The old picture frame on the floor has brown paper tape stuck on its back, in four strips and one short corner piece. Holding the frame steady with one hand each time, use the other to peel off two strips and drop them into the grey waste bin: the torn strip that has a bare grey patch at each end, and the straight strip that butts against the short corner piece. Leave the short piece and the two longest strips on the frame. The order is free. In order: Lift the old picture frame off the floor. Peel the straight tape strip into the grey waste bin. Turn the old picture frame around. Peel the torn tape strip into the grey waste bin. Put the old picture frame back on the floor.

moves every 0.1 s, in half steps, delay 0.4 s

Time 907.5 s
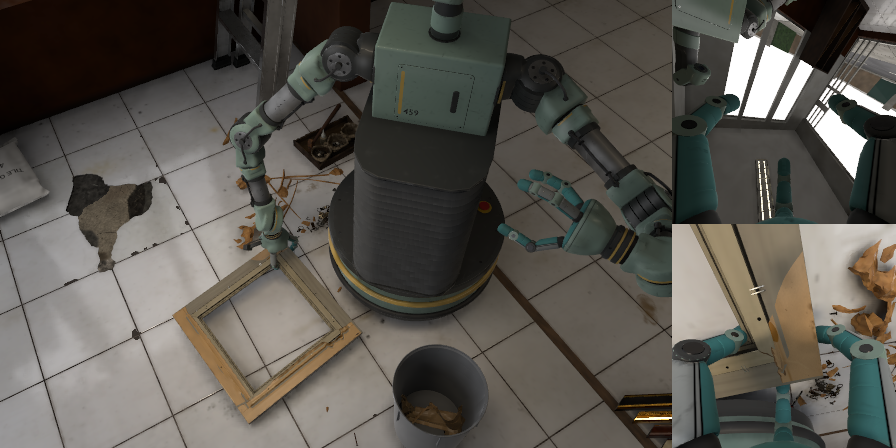C553 R442910523502599511511489599075t500451646i539521646m462520645e437785537 L573695410417496555465581454110t500563647i554469647m446469647e650733431

R498536501489500503500
R496524499
R496514499
hold
hold
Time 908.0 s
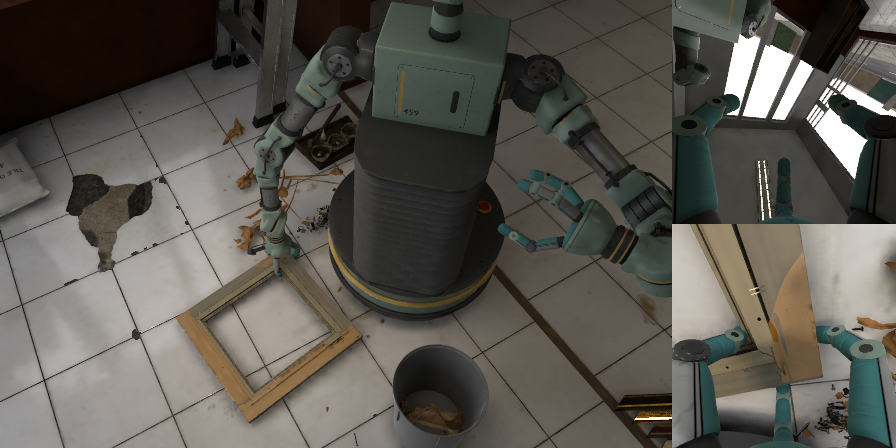C553 R442923524501600502511498599075t500451646i539521646m461520645e451795535 L573695410417496555465581454110t500563647i554469647m446469647e650733431

hold
hold
hold
Rt500519497i479486494m522486494
Rt500501500i500500501m501500500
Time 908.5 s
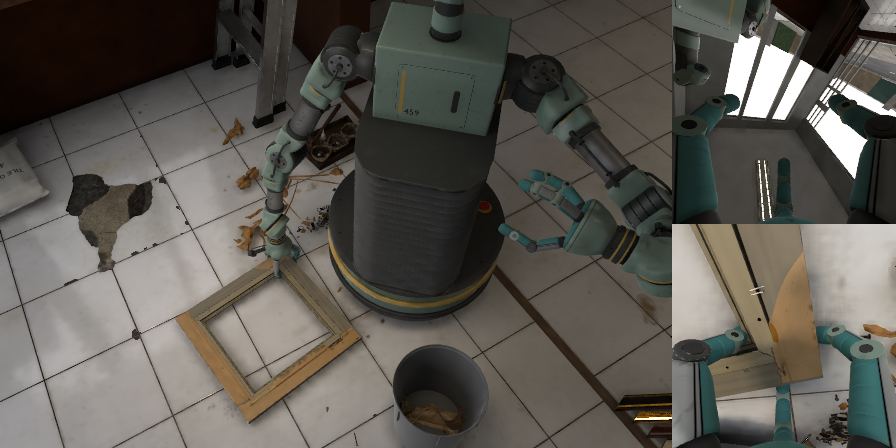C553 R442925524500600501511499599075t500451646i538521646m461520645e456798534 L573695410417495555465581454110t500563647i554469647m446469647e650733431

Rt500499500i501501500m499501500
Rt500498500i502501500m498501500
Rt500497500i503501500m497502500
Rt500493500i509505501m492505501
Rt500491500i512507501m489508501
Ri513508501m488509501
Rt500500501i512507500m489509501
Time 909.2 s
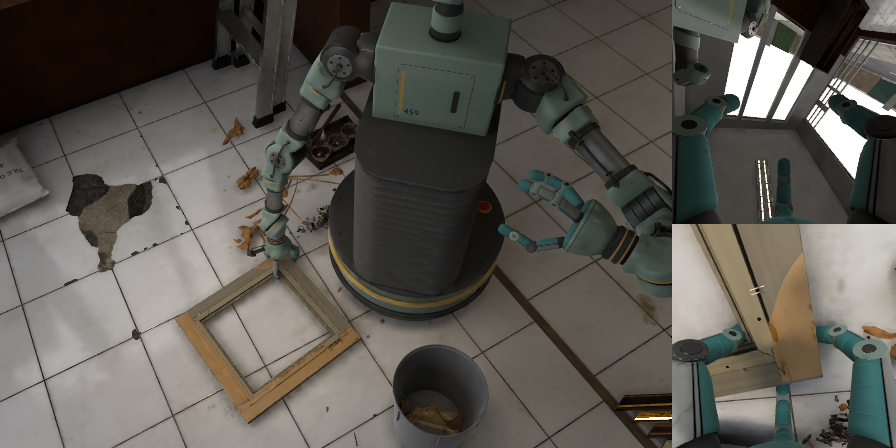C553 R441925524500600500511500599080t500448646i540522646m459521645e456798534 L573695410417496555465581454110t500563647i554469647m446469647e650733431

Rt500503500i509506500m490507500
Rm492506500
Ri498499500
Ri495497500m497503500
R506496502i494497500m499501500
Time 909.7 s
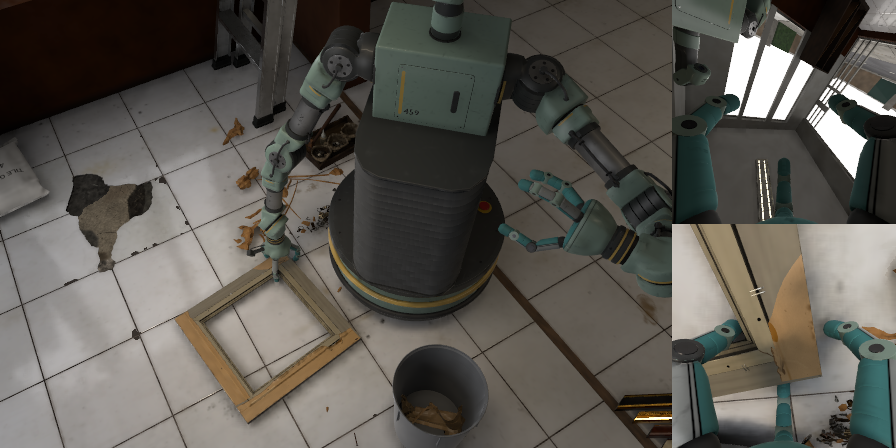C553 R441924524500600500511500599103t500441647i553530646m450529646e456798534 L573695410417496555465581454110t500563647i554469647m446469647e650733431

R504492499i494497500m500501500
R502482499m502499500
R502472501i498499500m504497500e444468504
R501464502i501500500m505496500e437462516
R501460502498500501500e444462527
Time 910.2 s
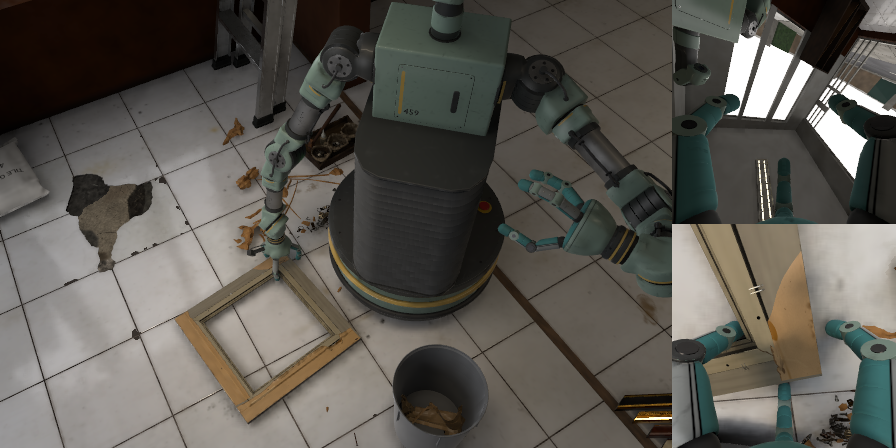C553 R442924524500600500511500599103t500443646i550529646m445532646e455797534 L573695410417496555465581454110t500563647i554469647m446469647e650733431

R500450500e446460548
R494430492498500508500e439448565
R490412484497500510500t500495500i505503500m496503500
R487416479497500511500t500486500i512507500m488507500
R489432480495500509500t500479500i519511500m481511500e465460546
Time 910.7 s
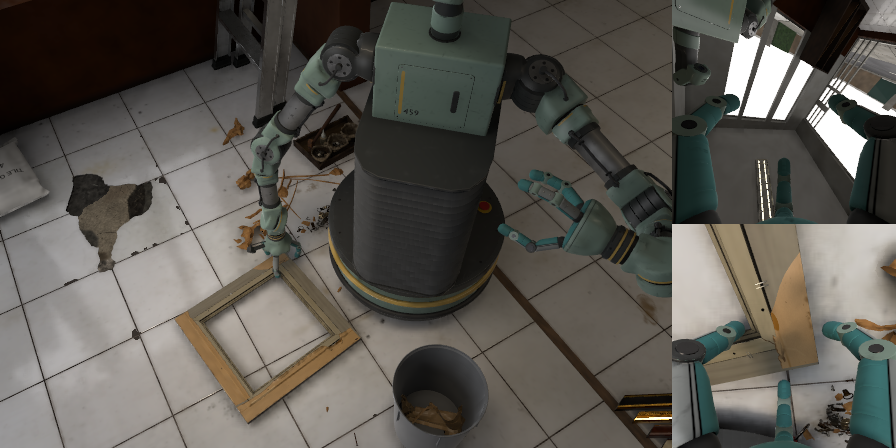C553 R442918524500600499511501599098t500443646i549528646m450529646e444791538 L573695410417496555465581454110t500563647i554469647m446469647e650733431

R495450482496500507500t500483501i518510500m482510500e493482550
R497466489496498505500m489506500e523502568
R495476494t500495500m496502500e535512565
Re530512547
R495492503499500502500
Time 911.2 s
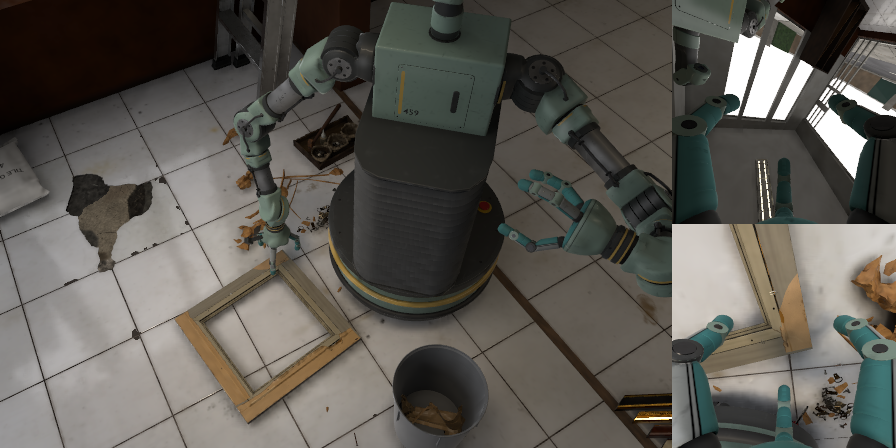C553 R440904521494600498511503599138t500423647i567538647m433539647e435781550 L573695410417496555465581454110t500563647i554469647m446469647e650733431

R499498502
hold
hold
hold
R500498500
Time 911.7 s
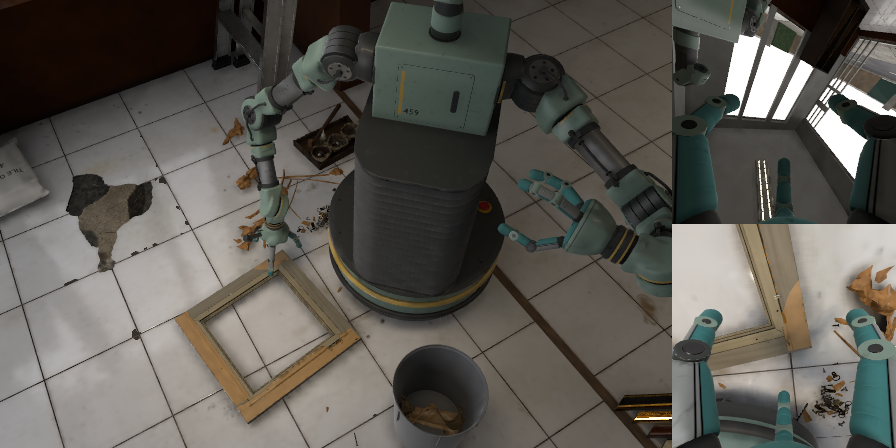C553 R440901520492600497510504599142t500418647i571541646m429541647e440783558 L573695410417496555465581454110t500563647i554469647m446469647e650733431

hold
hold
R500500500
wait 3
R501496498
R497482489499500498500
R494462473
R487434454495500494500
R484412437494500492500
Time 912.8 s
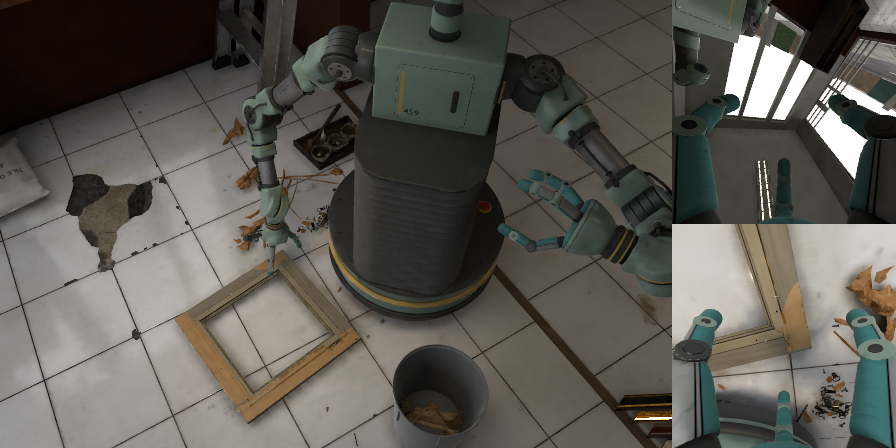C553 R440902520492600497510504599142t500418647i571541647m429541647e440783558 L573695410417496555465581454110t500563647i554469647m446469647e650733431

R478398427492500491500
R479394425493500489500
R482406434
R487426448496500493500
R493454469
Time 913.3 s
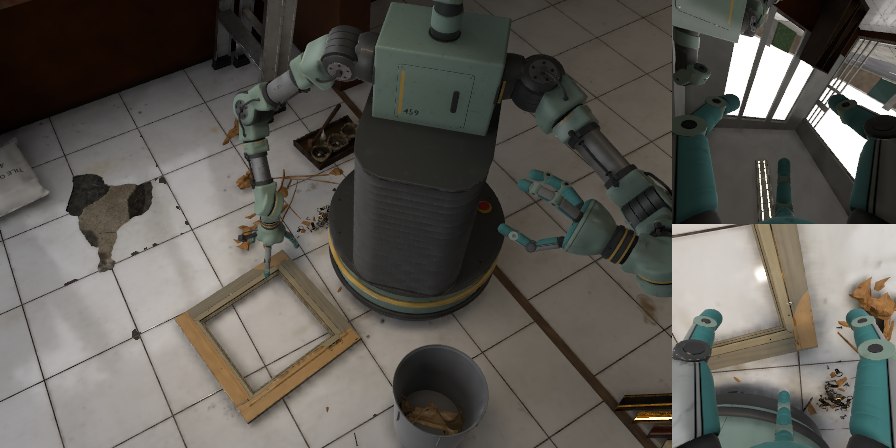C553 R437890511495600494510507599142t500418647i571541647m429541647e432776557 L573695410417496555465581454110t500563647i554469647m446469647e650733431

R496476484
hold
hold
hold
hold
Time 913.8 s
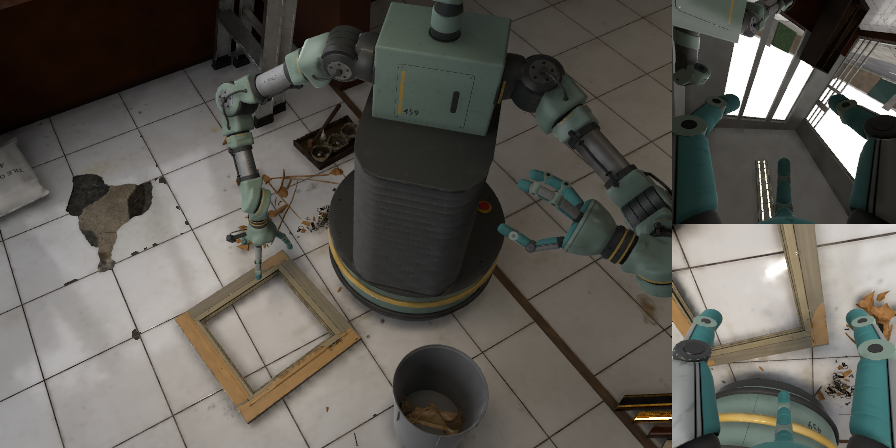C553 R435876501500600491511509599142t500418647i571541647m429541647e424768555 L573695410417496555465581454110t500563647i554469647m446469647e650733431

hold
hold
hold
hold
hold
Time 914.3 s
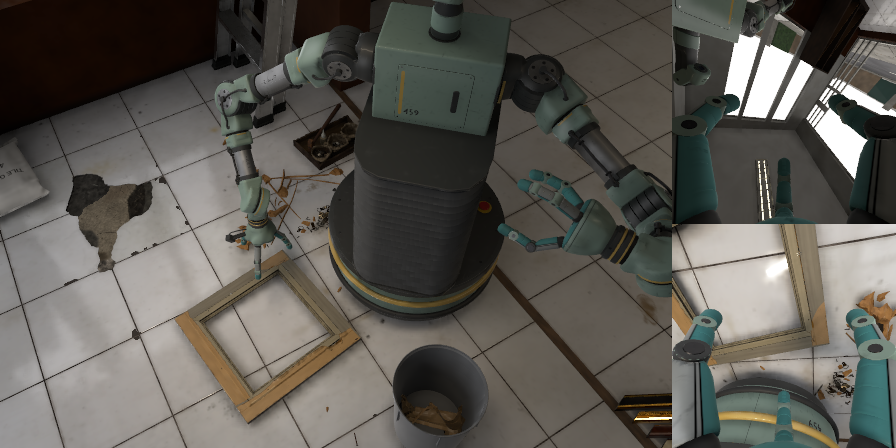C553 R435876501500600491511509599142t500418647i571541647m429541647e424767555 L573695410417496555465581454110t500563647i554469647m446469647e650733431

hold
hold
hold
hold
hold
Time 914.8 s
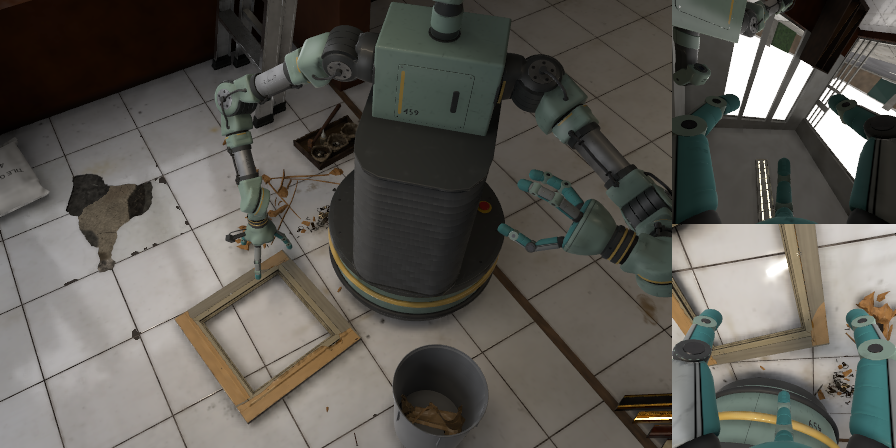C553 R435876501500600491511509599142t500418647i571541647m429541647e424767555 L573695410417496555465581454110t500563647i554469647m446469647e650733431

done
